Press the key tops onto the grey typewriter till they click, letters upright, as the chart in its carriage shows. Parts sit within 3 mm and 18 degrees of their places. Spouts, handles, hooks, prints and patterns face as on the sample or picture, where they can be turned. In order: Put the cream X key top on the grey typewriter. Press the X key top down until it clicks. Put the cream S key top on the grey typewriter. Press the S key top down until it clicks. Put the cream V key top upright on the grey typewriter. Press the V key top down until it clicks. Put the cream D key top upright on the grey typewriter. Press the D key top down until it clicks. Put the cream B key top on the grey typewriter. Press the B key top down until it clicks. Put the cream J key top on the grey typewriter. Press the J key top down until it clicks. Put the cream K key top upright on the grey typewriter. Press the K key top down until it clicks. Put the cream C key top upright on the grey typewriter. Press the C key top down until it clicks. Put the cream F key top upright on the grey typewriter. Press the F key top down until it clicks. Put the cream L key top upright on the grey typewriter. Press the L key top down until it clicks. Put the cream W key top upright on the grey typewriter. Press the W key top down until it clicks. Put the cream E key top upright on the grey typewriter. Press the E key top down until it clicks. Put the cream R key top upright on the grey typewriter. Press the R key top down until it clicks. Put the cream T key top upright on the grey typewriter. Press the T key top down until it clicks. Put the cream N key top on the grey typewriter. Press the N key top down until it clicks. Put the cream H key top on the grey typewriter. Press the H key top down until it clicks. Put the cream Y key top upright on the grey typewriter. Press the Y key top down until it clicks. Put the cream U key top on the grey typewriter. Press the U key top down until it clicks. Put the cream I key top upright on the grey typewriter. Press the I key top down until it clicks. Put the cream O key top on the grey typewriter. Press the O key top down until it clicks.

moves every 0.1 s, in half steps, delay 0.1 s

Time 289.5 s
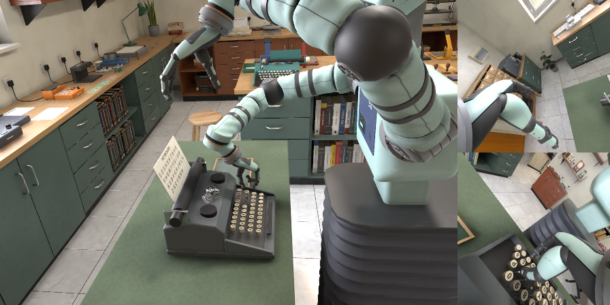C527 R506658502496600497599504486011t513522604i513556605m506536562e533596556 L480548416500600500592500540081t513510603i518411604m503410605e545522367

R503496554497578496500
R505494555497578496500
R505496555497578496500
R504498552499578497500
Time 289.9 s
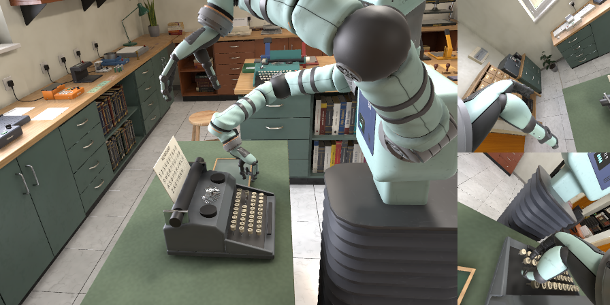C527 R506658514497600497573501432011t513522604i513556605m506536562e546596573 L480548416500600500592500540081t513510603i518411604m503410605e545522366

R501498550499578497500
R495500547497578496500
R486510540499576497500e548490537
R476518533499576497500e536492526
